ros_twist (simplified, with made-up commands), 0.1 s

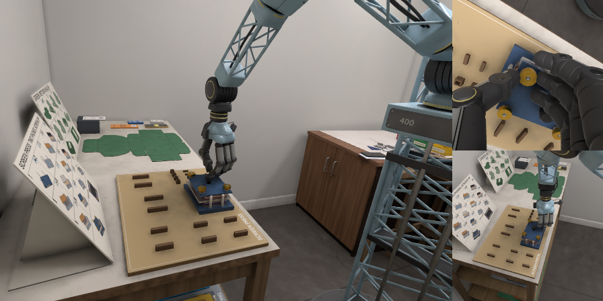R 500 -494 93, 0 0 -100, -23 97 0, 21, tips 0 -22 177, 30 16 177, 0 22 179, -30 16 177. Camera 1022 241 472, -58 -75 -32, -81 58 9

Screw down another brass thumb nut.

twist: {linear: {x: 0.000, y: 0.001, z: 0.014}, angular: {x: 0.00, y: 0.00, z: 0.00}}
gripper: {position: 0.022}
thumb: {thumb_x: 0.000, thumb_y: 0.000, thumb_z: 0.000}
index: {index_x: 0.000, index_y: 0.000, index_z: 0.000}
middle: {middle_x: 0.000, middle_y: 0.000, middle_z: 0.000}
ring: {ring_x: 0.000, ring_y: 0.000, ring_z: 0.000}
